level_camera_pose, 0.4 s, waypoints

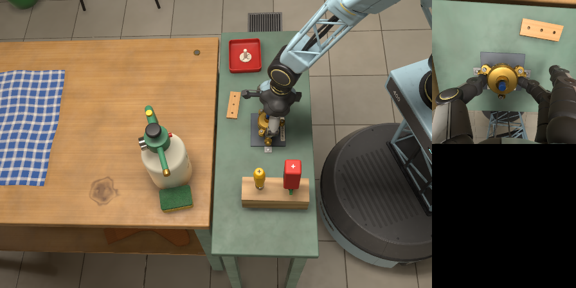R 57 1248 695, -15 99 1, 5 -1 100, 62, tips 0 -47 176, 30 99 175, 0 38 178, -30 99 175. Camera 1315, -8 89 44, 100 9 0
R514812424485599501505499600062t500500500i500500500m500500500r500500500

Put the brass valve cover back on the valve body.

R514811424485599501505499600085t500489500i500516490m500514500r500516490
